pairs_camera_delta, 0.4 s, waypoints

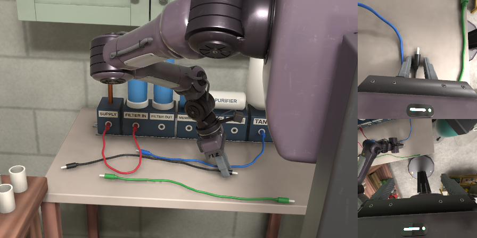R 288 -324 906, -4 90 44, 99 10 -10, 110. L 133 143 1236, 37 86 34, -18 43 -88, 28. Base. Camera 686, 4 -90 -44

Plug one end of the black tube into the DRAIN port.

R: position x=+0 y=+0 z=+0 rotation rx=-0.1 ry=+0.0 rz=+0.0 | L: position x=+0 y=+0 z=+0 grip=-28 | base forward=+0 left=+0 turn_left=+0.0
